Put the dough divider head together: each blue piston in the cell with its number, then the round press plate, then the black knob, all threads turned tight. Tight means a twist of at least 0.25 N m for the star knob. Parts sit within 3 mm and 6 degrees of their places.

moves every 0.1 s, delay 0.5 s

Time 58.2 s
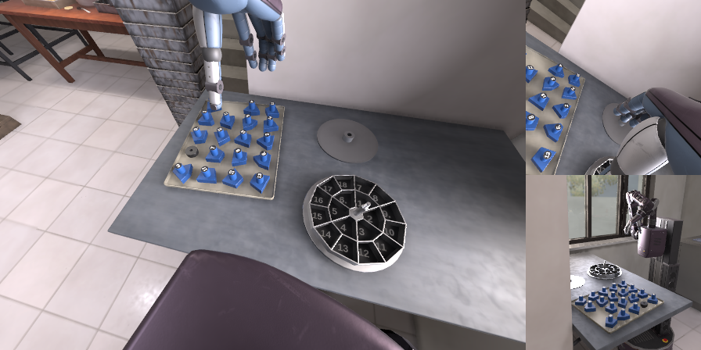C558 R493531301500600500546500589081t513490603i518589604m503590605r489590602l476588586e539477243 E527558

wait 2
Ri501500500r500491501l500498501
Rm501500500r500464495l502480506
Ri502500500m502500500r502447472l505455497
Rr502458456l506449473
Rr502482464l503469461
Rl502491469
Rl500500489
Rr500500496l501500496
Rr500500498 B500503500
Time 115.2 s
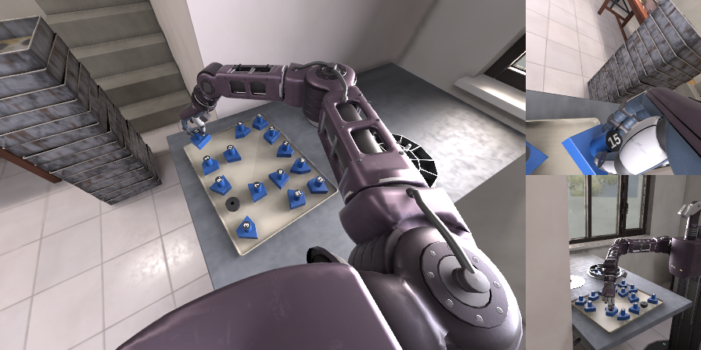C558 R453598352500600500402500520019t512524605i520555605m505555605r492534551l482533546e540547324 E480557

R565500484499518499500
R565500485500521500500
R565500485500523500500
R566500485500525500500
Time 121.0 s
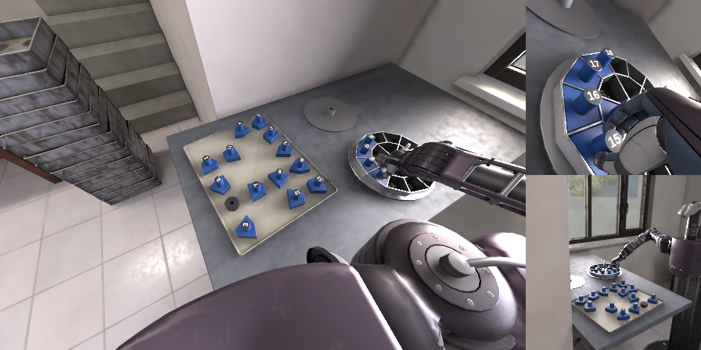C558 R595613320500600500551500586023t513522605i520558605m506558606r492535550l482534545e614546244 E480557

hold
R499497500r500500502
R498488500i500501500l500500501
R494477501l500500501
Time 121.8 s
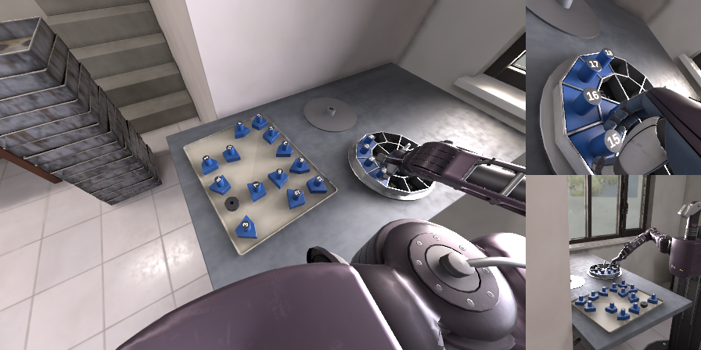C558 R595611320500600500551500586029t513518605i520560605m506561606r492534555l483532548e614545243 E480557

R436499523500478500500
R435500523500477500500
R434500521500477500500
R433500519500477501500
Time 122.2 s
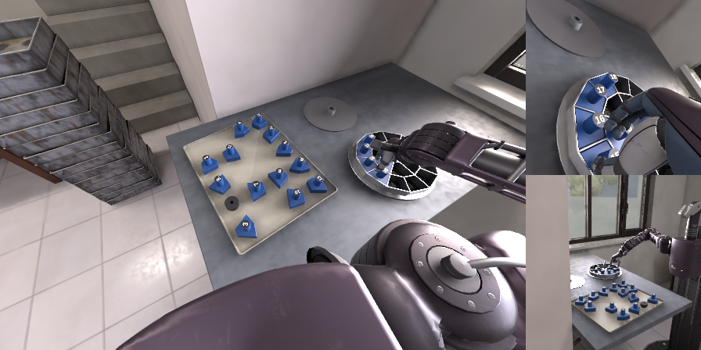C558 R581602324500600500543500590030t513518605i520561605m506561606r492534555l482532549e614546251 E480557

R433500516500477501500
R433499513500476500500e471506550
R433499510501476500500e469504546
R432499507501476501500e463502544
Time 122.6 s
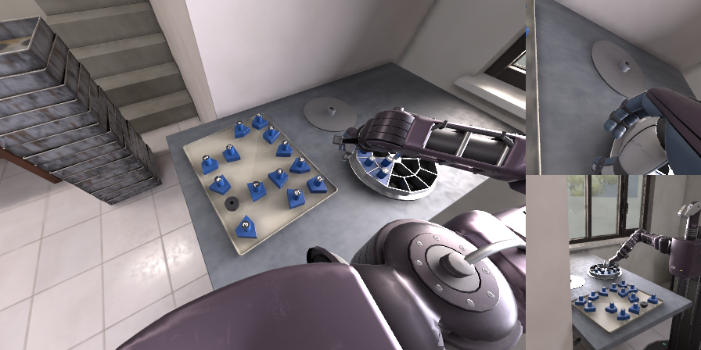C558 R555601333501600499514501599030t513518605i520561605m506561606r492534555l482533550e609549274 E480557

R432500504500477501500e462506540
R432499501500477501500e459504537
R432500497500477501500
R432499494501476501500
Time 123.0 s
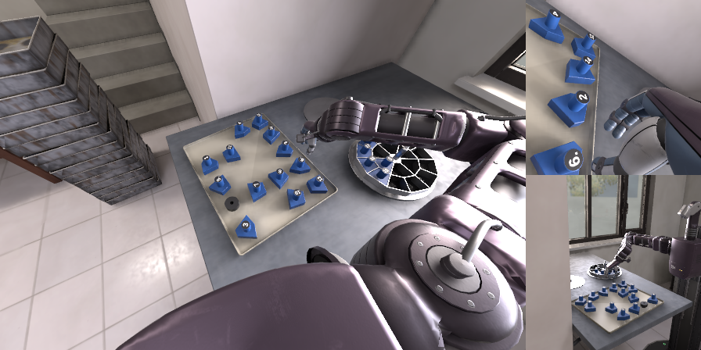C558 R528602339501600499481501598030t513518605i520561605m506561606r492534555l482533550e597552295 E480557

R433499492501477500500
R433500491500478500500
R433500491500479501500e448501519
R435500491500480501500e446498515
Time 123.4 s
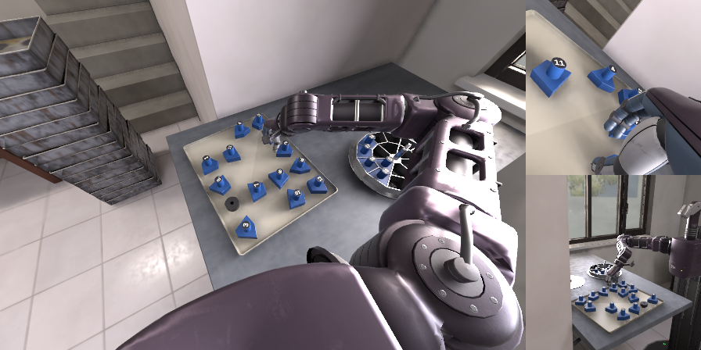C558 R501602340500600499450501587030t513518605i520561605m506561606r492534555l482533550e580554311 E480557

R443504494501486501500
R456509497501493501500
R473512499500497501500
R489511500
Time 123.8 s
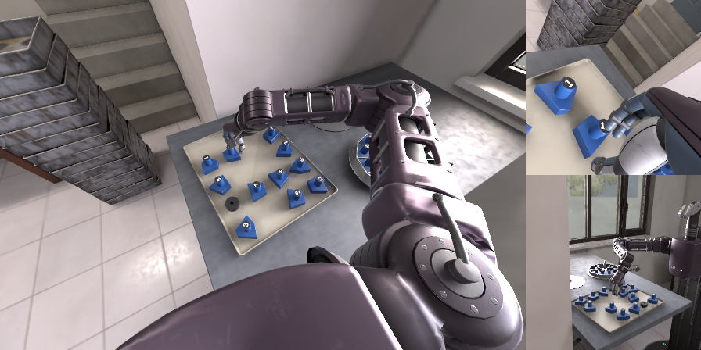C558 R474602337501600499426501567030t513518605i520561605m506561606r492534555l482533550e559555321 E480557

R497507500
hold
hold
R500500499
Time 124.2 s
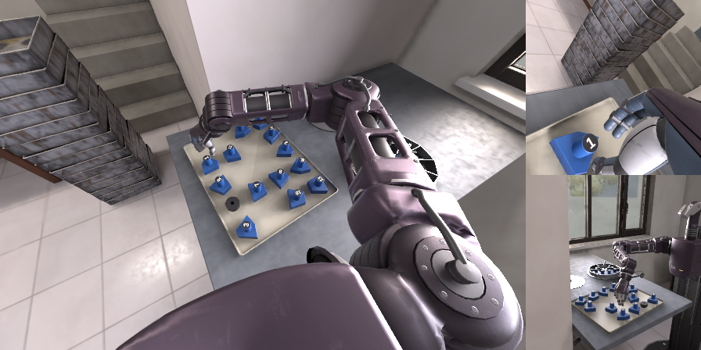C558 R455605335500600499417501556030t513518605i520561605m506561606r492534555l482533550e543557324 E480557

hold
hold
hold
R500499498
hold
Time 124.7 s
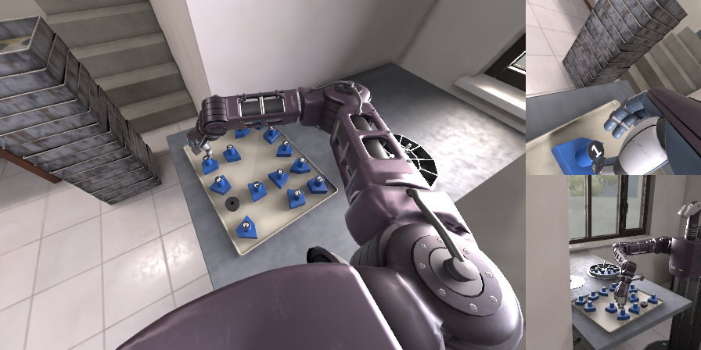C558 R455607335500600499417500556030t513518605i520561605m506561606r492534555l482533550e542558324 E480557

hold
hold
R500506498
R500512498
R500516498
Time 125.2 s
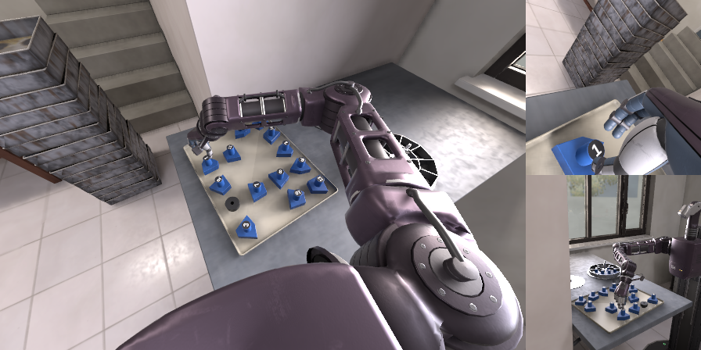C558 R455607335500600499417500556030t513518605i520561605m506561606r492534555l482533550e542558324 E480557

R500517499t500506500i500495500m500494500
R500515499
R500510499t500506500i500495500m500494500
R499505498t500505500i500495500m500494500
R499502498t500502499i500499500m500498499
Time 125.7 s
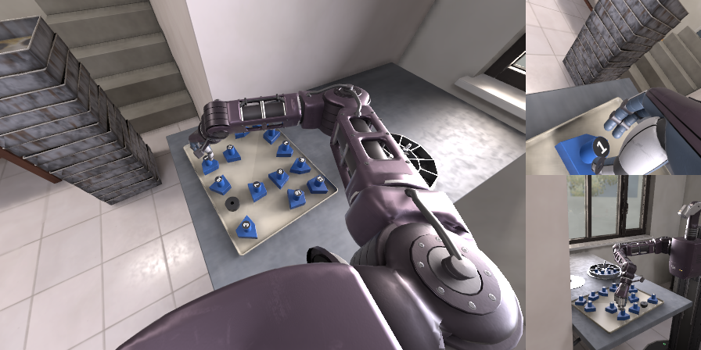C558 R455610335500600499417500556030t513518605i520561605m506561606r492534555l482533550e542561323 E480557

Rt501506498i499498499m500497498r500500499l500500499
Rt501507498r500500497l500500498
Rt501508498i500497499
R500493499l501500498
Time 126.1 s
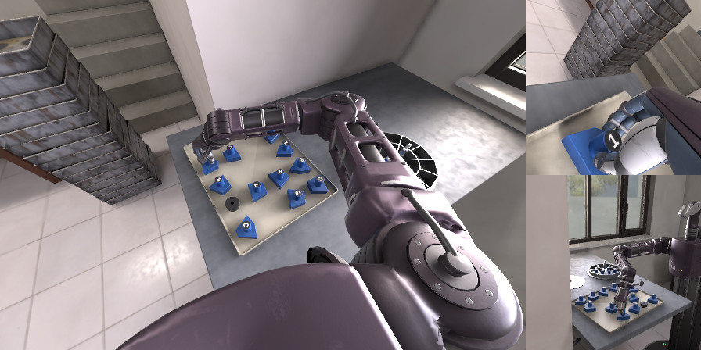C558 R455615335500600500417500556019t512523605i520555606m506554606r492534555l482533550e542563323 E480557

R500482499r500500498l501500498
R504466500e506477503
R512452500
R528452502501504500500
R546463503500509500500m500496499r500501499l500501499
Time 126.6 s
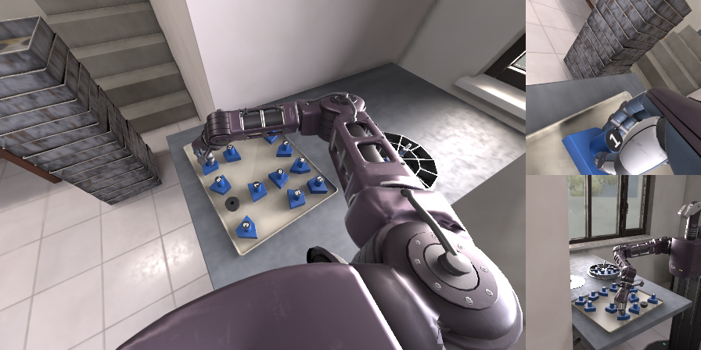C558 R455615335500600499417500556018t513524604i520556605m506555605r492534553l482533548e542563323 E480557

R560478505500514500500
R566489505500519500500
R567497505500522499500e554495479
R567499505499524499500e552495475
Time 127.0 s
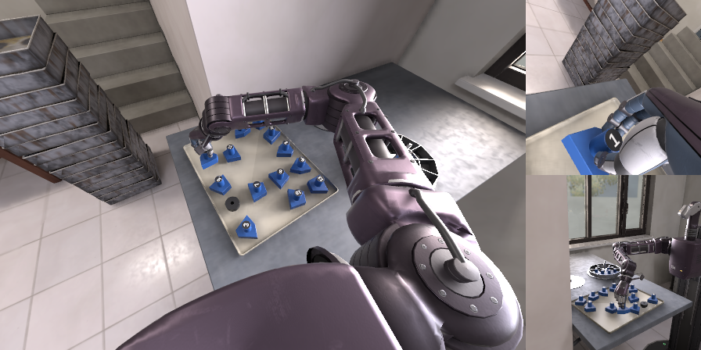C558 R459600335500600500417500556018t513524604i520556605m506555605r492534551l483533546e548553323 E480557

R567500505499524499500e551496471
R568500506500524499500
R569500506500524499500
R569500506500524499500
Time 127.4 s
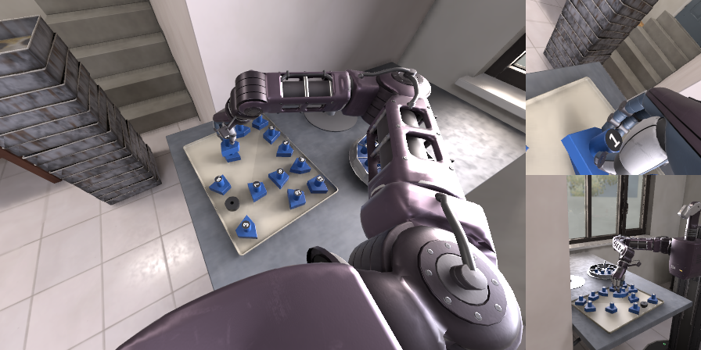C558 R483593337499600500431499573018t513524604i520556605m506555605r492535550l482534546e570550317 E480557

R568499506500523499500
R568499506500523499500
R567500505500524500500
R567500506500524500500
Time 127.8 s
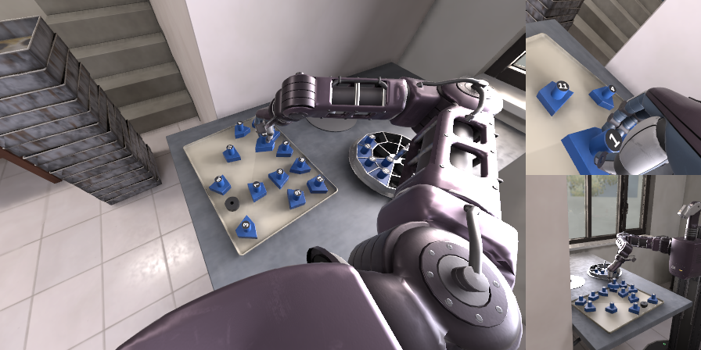C558 R513593340499600500462500593018t513524604i520556605m506555605r492535550l482534545e589550304 E480557

R567500506500523499500
R567500506500523499500
R567499506500524499500
R567499506500524499500
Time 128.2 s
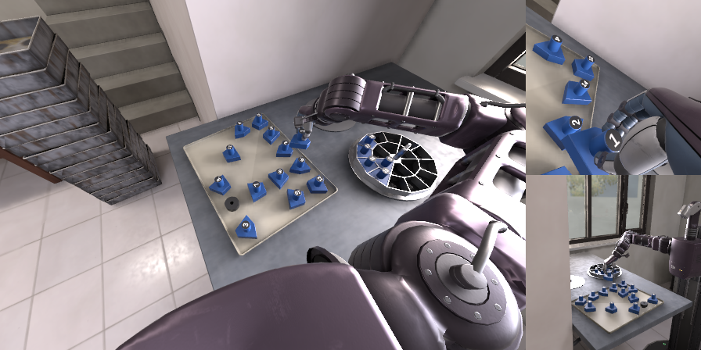C558 R541593343499600500494500600018t513524604i520556605m506555605r492535550l482534545e603550287 E480557

R567499506500524499500e507501480
R566499506500523499500e506502484
R567501506500522499500e504501488
R567503507500518499500e503499491
